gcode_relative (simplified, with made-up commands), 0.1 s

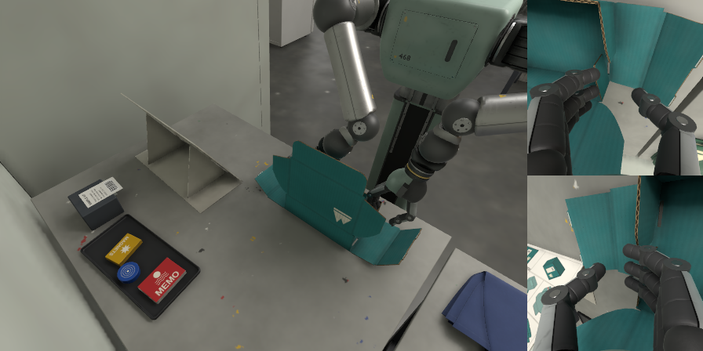R 526 -161 890, 1 -55 -84, 2 84 -55, 22, tips 0 -21 145, 23 18 147, 0 19 146, -23 19 146. L 516 133 926, 23 -17 -96, 2 99 -17, 39, tips 0 30 145, 23 -26 146, 0 -27 147, -23 -37 147. Base. Camera 1096 235 1583, -51 -48 -71, -66 75 -3

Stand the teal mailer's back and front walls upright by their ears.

T1 G91 G1 X0.0 Y0.0 Z0.0 A0.0 B0.0 C0.0 S22.5
T2 G91 G1 X0.7 Y6.8 Z6.1 A-2.8 B2.5 C-0.5 S39.1
